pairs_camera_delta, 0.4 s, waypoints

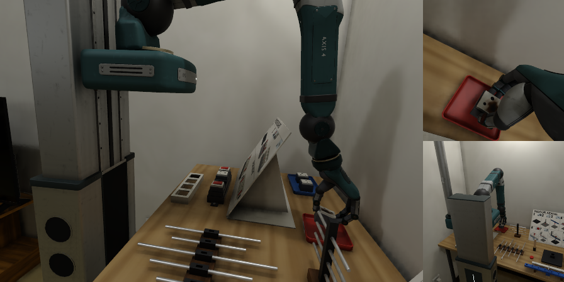R 303 186 602, -22 87 43, 87 38 -32, 39, tips 15 19 124, 21 72 125, 4 73 126. Base. Camera 1115, 5 -98 -21

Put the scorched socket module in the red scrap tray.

position x=+2 y=+24 z=+6 rotation rx=+0.2 ry=+0.0 rz=-0.1 grip=-15 thumb thumb_x=-1 thumb_y=+7 thumb_z=-1 index index_x=+0 index_y=-5 index_z=-1 middle middle_x=+0 middle_y=-2 middle_z=+0 | base forward=+0 left=+0 turn_left=+0.0
